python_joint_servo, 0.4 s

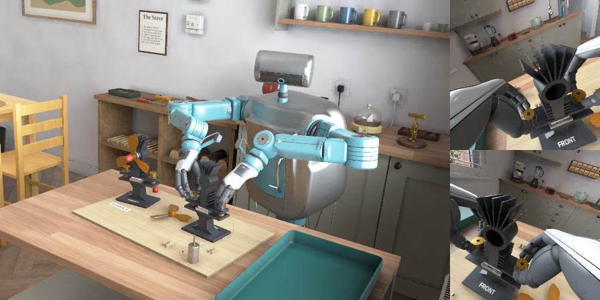R joints 102 9 -87 86 65 -56 73, 560 127 129, -15 38 -91, 94 33 -1, 26, tips 15 27 124, 21 67 125, 4 68 125. L joints 124 64 -110 131 55 -70 109, 522 235 131, 16 -31 -94, -89 -46 0, 25, tips 15 -27 124, 21 -68 125, 4 -66 125. Torso joints 199. Base. Camera 1312 1338 707, -55 -78 -29, -83 56 7
right.servo_j([1.773, 0.156, -1.515, 1.505, 1.133, -0.986, 1.274])
right.gripper.move(0.026)
right.move_thumb(0.015, 0.027, 0.124)
right.move_index(0.021, 0.067, 0.125)
right.move_middle(0.004, 0.068, 0.125)
left.servo_j([2.156, 1.120, -1.926, 2.294, 0.955, -1.221, 1.909])
left.gripper.move(0.025)
left.move_thumb(0.015, -0.027, 0.124)
left.move_index(0.021, -0.068, 0.125)
left.move_middle(0.004, -0.066, 0.125)
torso.move(0.199)
base.move(0.000, 0.000, 0.000)

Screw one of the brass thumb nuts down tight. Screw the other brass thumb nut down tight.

right.servo_j([1.686, 0.067, -1.350, 1.104, 1.704, -1.020, 0.172])
right.gripper.move(0.023)
right.move_thumb(0.015, 0.029, 0.124)
right.move_index(0.021, 0.065, 0.125)
right.move_middle(0.004, 0.065, 0.125)
left.servo_j([2.126, 0.831, -1.895, 2.243, 1.041, -1.693, 2.564])
left.gripper.move(0.023)
left.move_thumb(0.015, -0.029, 0.124)
left.move_index(0.021, -0.065, 0.125)
left.move_middle(0.004, -0.064, 0.125)
